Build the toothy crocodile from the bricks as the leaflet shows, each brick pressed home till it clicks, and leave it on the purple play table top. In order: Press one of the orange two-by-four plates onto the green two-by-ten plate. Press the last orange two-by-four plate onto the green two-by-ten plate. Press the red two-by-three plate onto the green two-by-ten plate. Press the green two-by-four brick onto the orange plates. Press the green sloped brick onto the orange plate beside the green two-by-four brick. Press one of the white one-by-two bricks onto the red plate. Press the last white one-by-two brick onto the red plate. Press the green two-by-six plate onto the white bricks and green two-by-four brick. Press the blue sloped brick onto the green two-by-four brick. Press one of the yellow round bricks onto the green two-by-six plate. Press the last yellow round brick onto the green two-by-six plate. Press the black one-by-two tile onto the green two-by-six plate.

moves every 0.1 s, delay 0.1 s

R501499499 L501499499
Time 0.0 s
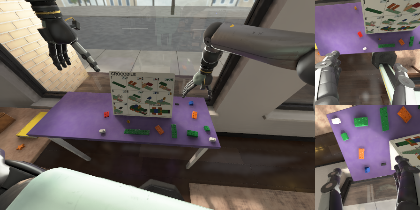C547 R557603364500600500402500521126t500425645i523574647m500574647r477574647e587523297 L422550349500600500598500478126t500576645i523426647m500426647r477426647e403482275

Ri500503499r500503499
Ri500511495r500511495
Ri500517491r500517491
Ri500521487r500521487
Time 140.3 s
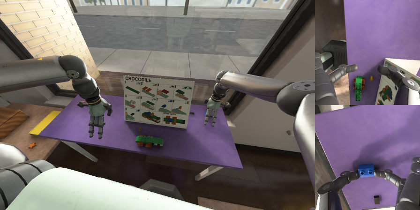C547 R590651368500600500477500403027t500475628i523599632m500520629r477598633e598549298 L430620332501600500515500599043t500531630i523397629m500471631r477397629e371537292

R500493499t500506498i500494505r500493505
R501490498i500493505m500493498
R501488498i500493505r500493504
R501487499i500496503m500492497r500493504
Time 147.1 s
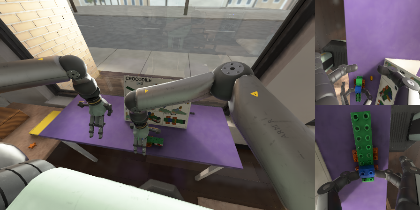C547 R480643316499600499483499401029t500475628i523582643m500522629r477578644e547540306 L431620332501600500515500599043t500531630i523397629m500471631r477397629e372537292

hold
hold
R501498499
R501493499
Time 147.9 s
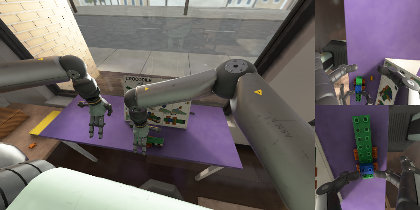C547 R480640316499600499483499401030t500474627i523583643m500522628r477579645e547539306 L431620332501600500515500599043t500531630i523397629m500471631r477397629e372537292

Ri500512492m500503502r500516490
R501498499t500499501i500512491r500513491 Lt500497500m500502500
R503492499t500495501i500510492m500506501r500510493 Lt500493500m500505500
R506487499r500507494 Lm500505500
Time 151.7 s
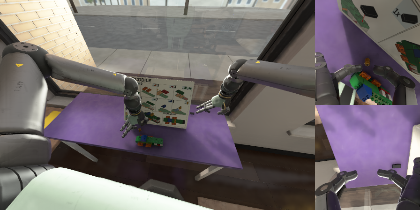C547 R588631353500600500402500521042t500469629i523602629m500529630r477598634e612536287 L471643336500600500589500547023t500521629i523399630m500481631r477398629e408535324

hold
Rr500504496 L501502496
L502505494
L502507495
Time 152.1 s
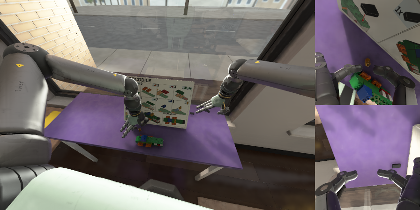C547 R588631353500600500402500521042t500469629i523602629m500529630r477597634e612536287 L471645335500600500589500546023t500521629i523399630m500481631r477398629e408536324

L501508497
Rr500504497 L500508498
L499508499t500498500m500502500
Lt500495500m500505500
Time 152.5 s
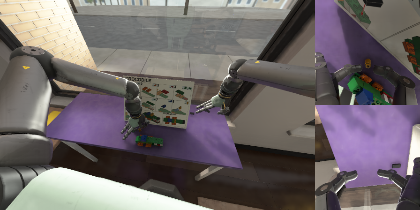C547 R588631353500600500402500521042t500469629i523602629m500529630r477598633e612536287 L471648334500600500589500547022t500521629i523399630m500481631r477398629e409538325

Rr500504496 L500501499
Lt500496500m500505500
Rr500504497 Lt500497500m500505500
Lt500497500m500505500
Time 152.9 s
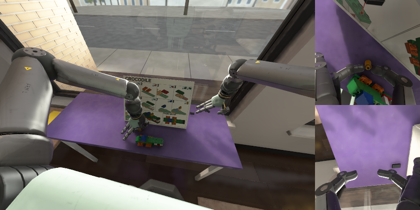C547 R588631353500600500402500521042t500469629i523602629m500529630r477599632e612536287 L471649334500600500589500547012t500516629i523399630m500487631r477398629e409539325

Lt500499500m500501500
R500500499r500501499 Lt500500499i500499499m500503498r500501501
L500499499t500498498i500502501m500505497r500504504
L500497499i500503503m500505497r500506505
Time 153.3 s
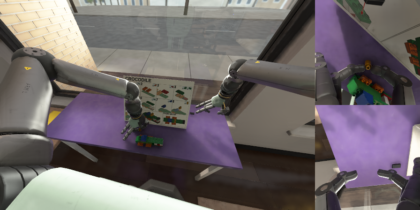C547 R588632353500600500402500521042t500469629i523602629m500529630r477603629e612536287 L471649334500600500589500547010t500516629i523400631m500488630r477398630e409539325

L500494499t500497498i500504503m500505498r500506505
L500491499i500502502m500506497r500505504
L500489500t500496498i500503502r500506505
L500487500t500495498i500506504m500507497r500507505e500491498
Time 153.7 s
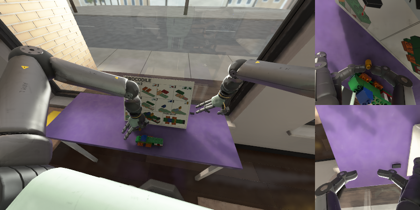C547 R588632353500600500402500521042t500469629i523602629m500529630r477602629e612536287 L471645334500600500589500547010t500516629i523404635m500489630r477405635e408537324

L500488499t500495497i500507505m500508496e500491498
L500492499i500507504
Lt500494497i500507504m500509496r500504503
R500499499 Lt500495498i500506504m500507497r500505503
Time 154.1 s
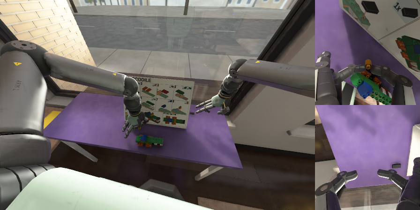C547 R588631353500600500402500521042t500469629i523602629m500529630r477602629e612536287 L471642334500600500589500547009t500516629i523413640m500489631r477411640e408534323

Lt500497499i500506503m500505498r500503502
L500498499t500498499i500503501m500504498r500498498
L500489499i500498498
L500479499i500494497
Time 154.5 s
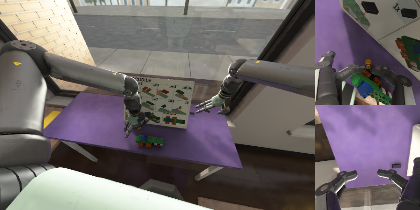C547 R588631353500600500402500521042t500469629i523602629m500529630r477602629e612536287 L471640334500600500589500546009t500516629i523417643m500489631r477412640e408533323

L502476497500498500500i500494497
L503477495499496500500i500496497
L507480492499494500500
L510484489500491500500
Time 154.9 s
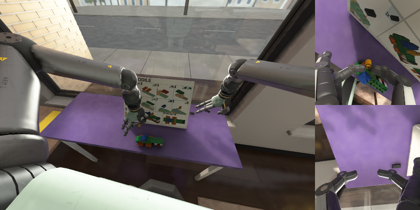C547 R588631353500600500402500521042t500469629i523602629m500529630r477602629e612536287 L473631333500600500587500550009t500516629i523412640m500489631r477411639e407529322

L513488485500490500500
L516492483499489500500i500498499r500499499
L520495479499487500500e521496507
L521499477500486500500e524495507
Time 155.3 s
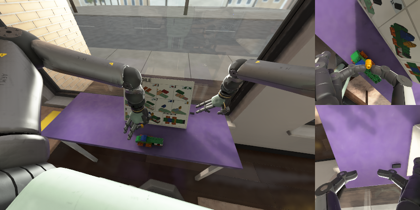C547 R588631353500600500402500521042t500469629i523602629m500529630r477602629e612536287 L480627325500600499576500565009t500516629i523410638m500489631r477410639e413526323

L520503478500487500500t500497498i500500501e523501508
L518506481499490500500i500502502r500501501
L513510485499493500500t500496498i500504503m500506497r500503502
L509513490500496499500r500505503
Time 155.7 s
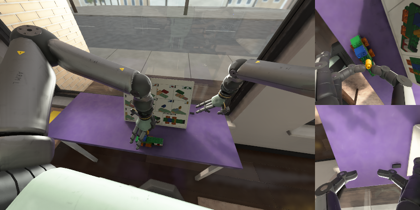C547 R588631353500600500402500521042t500469629i523602629m500529630r477602629e612536287 L488630317500600499564501577009t500516629i523411639m500489631r477410639e422527326

L504516494i500503502r500505503
L501515497i500503501r500504502
L500509499500500500500
Lt500497498i500502501m500505497
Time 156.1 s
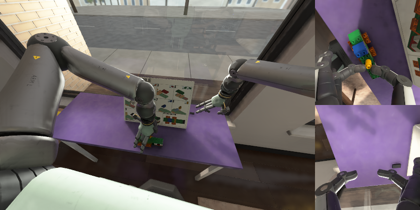C547 R588631353500600500402500521042t500469629i523602629m500529630r477602629e612536287 L489636316501600498563501578009t500516629i523415641m500489631r477416642e424531328

Lt500497499i500499499m500504498r500498499
Li500497498r500496498
Li500496498r500495497
L501501500i500496498r500496498
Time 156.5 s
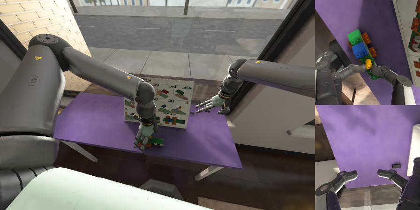C547 R588631353500600500402500521042t500469629i523602629m500529630r477602629e612536287 L489636316501600498563501578009t500516630i523413640m500489631r477413640e424531328

L503503501500499500500
L503503500
L501502500
L500502499i500499499r500499499
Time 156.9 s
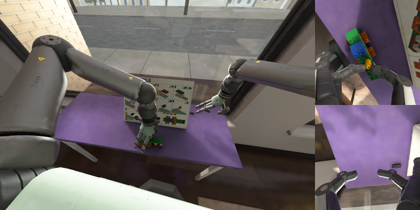C547 R588631353500600500402500521042t500469629i523602629m500529630r477602629e612536287 L490637316501600498562501578009t500516630i523411639m500489631r477410639e425532329

L499502499
hold
hold
hold
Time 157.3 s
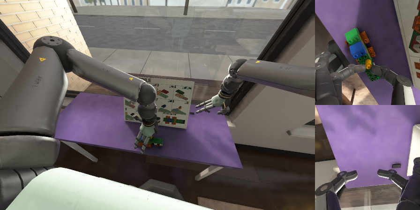C547 R588631353500600500402500521042t500469629i523602629m500529630r477602629e612536287 L490638316501600499562501578009t500516630i523410638m500489631r477410638e425533329

L500503499t500496497i500501501m500507497r500501501
L500505499t500494496i500505503m500510495r500505503
L499506499t500493496i500506504m500511494r500507504
L499505499t500492496i500507504m500512494r500507504
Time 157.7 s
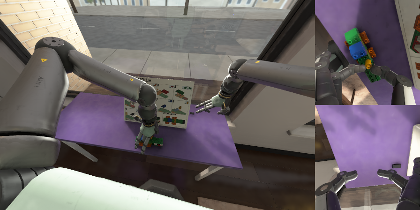C547 R588631353500600500402500521042t500469629i523602629m500529630r477602629e612536287 L490639317501600499563501578009t500516629i523413640m500488630r477413640e426534329

L500505499i500507504r500507504
Li500506503r500506503
L499503499i500505502r500505502
L499501499t500494498i500502501m500510496r500502501
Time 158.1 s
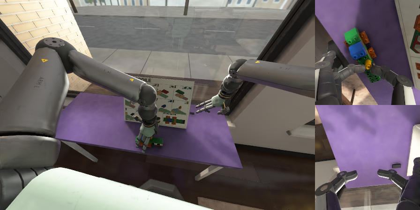C547 R588631353500600500402500521042t500469629i523602629m500529630r477602629e612536287 L490639317501600499562501578009t500515629i523421645m500488630r477421644e426534329

Lt500498499i500499499m500503499r500499499
Lt500501500i500497499m500500499r500497499
Lm500499500
Lt500501500
L500500499t500502500m500498501
L500499499
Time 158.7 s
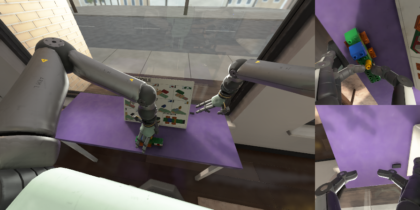C547 R588631353500600500402500521042t500469629i523602629m500529630r477602629e612536287 L490639316501600498562501578011t500517628i523418643m500487630r477418643e426534329

L500493499t500502500m500498500
L500487499t500501500i500494497m500498500r500494497
L499489499t500499500i500487492r500487492
Li500487491r500487491
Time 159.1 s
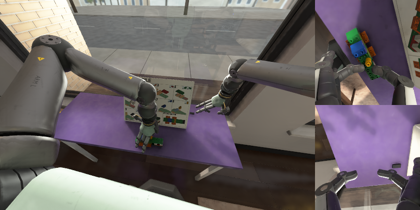C547 R588631353500600500402500521042t500469629i523602629m500529630r477602629e612536287 L490635316501600498562501578015t500518628i523413641m500485630r477413641e425532329

Li500489492r500488491
Li500490492r500490492
L500499500t500502500m500498500r500493495
L496494500t500504500i500495496m500496500r500496497
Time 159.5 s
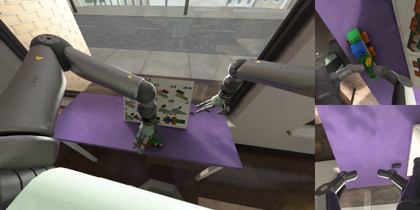C547 R588631353500600500402500521042t500469629i523602629m500529630r477602629e612536287 L490635316501600498562501578015t500517628i523400631m500485631r477400631e425532328

L491489501r500498498e491491495
L480491504r500499499
L467496508
L455501510500501500500
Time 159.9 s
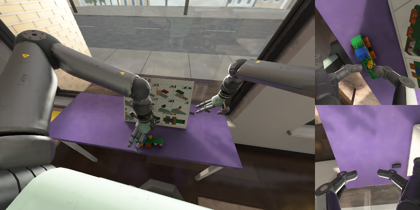C547 R588631353500600500402500521042t500469629i523602629m500529630r477602629e612536287 L481632319501600498562501578022t500520628i523398629m500481631r477397629e415529325

L447502513500503500500
L441504513500504500500e446508472
L439506514501505501500t500500501e447508468
L440506514501506501500e450512465
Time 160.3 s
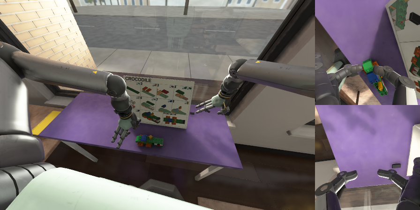C547 R588631353500600500402500521042t500469629i523602629m500529630r477602629e612536287 L457634325501600499567500574022t500521628i523398629m500481631r477397629e391533313

L440506514500506501500e454516463
L440506514500506501500e461517463
L441506515501506501500e466516463
L444506515501506501500e476515469
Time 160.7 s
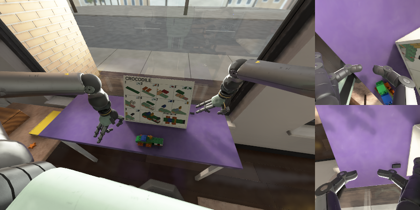C547 R588631353500600500402500521042t500469629i523602629m500529630r477602629e612536287 L431637331501600499573500568022t500521629i523398629m500481631r477397629e373540295

L449505517501506501500
L459504520500505501500
L467504524500504501500
L476503529501504501500
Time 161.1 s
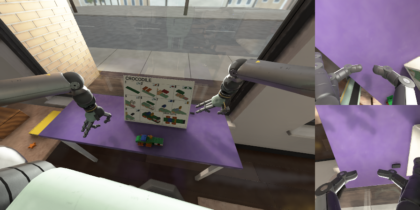C547 R588631353500600500402500521042t500469629i523602629m500529630r477602629e612536287 L413639339501600499578500563022t500521629i523398629m500481631r477397629e368544288

L486502532501504501500
L497501536501504501500
L506500539501504501500
L514500541501504500500
